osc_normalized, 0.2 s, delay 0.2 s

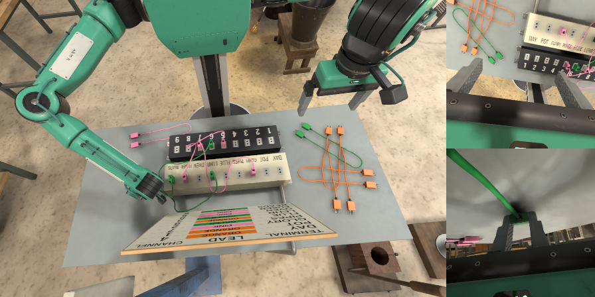R 530 -356 16, -36 -59 -73, 85 -52 1, 24. L 545 278 416, 0 0 -100, 0 -100 0, 110. Camera 818 36 818, -44 -2 -90, 9 99 -7

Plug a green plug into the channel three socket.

[0.000, 0.013, 0.189, 0.013, -0.009, 0.000, 1.00, 0.000, 0.000, 0.000, 0.000, 0.000, 0.000, -1.00]
